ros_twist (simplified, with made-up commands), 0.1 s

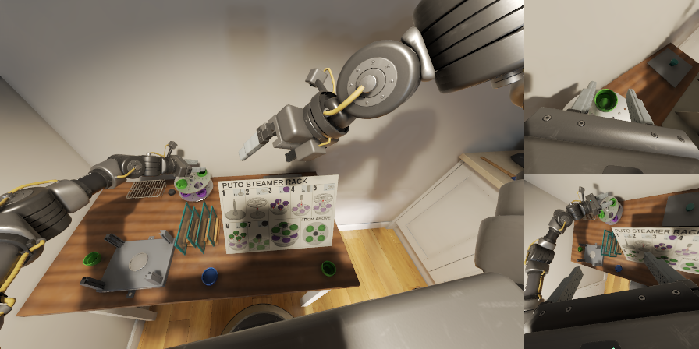R 395 -78 1301, 39 50 -77, 27 -87 -42, 110. L 747 168 977, 48 -67 -57, -82 -58 0, 54. Base. Camera 129 -14 1536, 67 -12 -73, -18 -98 0

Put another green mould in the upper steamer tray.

right_twist: {linear: {x: 0.000, y: 0.000, z: 0.000}, angular: {x: 0.00, y: 0.00, z: 0.00}}
right_gripper: {position: 0.110}
left_twist: {linear: {x: -0.148, y: -0.009, z: 0.165}, angular: {x: 0.00, y: 0.00, z: -0.17}}
left_gripper: {position: 0.054}
cmd_vel: {linear: {x: 0.000, y: 0.000}, angular: {z: 0.00}}
